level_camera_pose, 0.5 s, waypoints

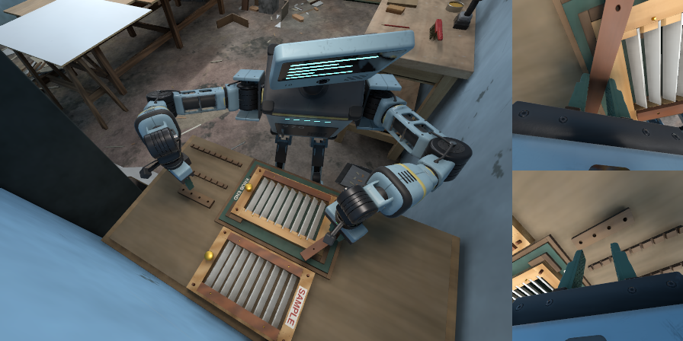R -286 668 406, 0 100 0, -73 0 68, 40. L 209 720 233, 0 100 0, -52 0 85, 26. Base. Camera 1675, -5 83 55, 100 6 0
R429667351500600500427500568040 L552680308500600500448500585026 B500500500

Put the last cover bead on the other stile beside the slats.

L519678315500600499517500599001
